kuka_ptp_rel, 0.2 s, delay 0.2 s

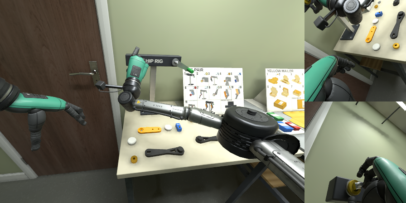R joints 101 15 -89 77 -40 -80 122, 748 -19 316, 100 -2 0, -1 -33 94, 27, tips 16 18 106, 17 76 108, 6 44 70, -10 40 61, -22 40 55. L joints 124 75 -91 122 99 -65 7, 487 196 158, 0 0 -100, -75 67 0, 96, tips 15 12 123, 21 -106 124, 4 -106 125, -13 -107 122, -28 -104 102. Torso joints 141. Base. Camera 214 -15 403, 86 -16 -49, -16 -99 4

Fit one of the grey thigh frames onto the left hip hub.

R: PTP_REL {A1 -0.15, A2 0.43, A3 0.10, A4 1.29, A5 -0.06, A6 -0.64, A7 -0.58}
R: GRIP(27.3)
R: SET_ring({ring_x 0.0, ring_y 0.0, ring_z 1.1})
R: SET_little({little_x -0.5, little_y -0.1, little_z 1.4})
